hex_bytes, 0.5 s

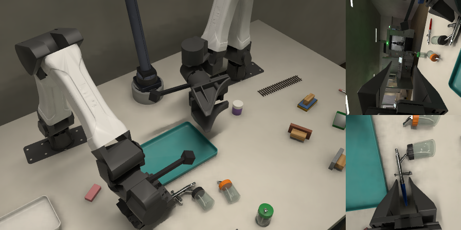R -13 720 450, 30 94 18, 58 -3 -81, 28. L 73 589 577, 38 3 -92, 5 100 5, 56. Camera 739, -1 70 71, 100 1 0

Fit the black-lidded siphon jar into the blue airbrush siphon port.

80381580B7DD8047F09F3800800800800800800421
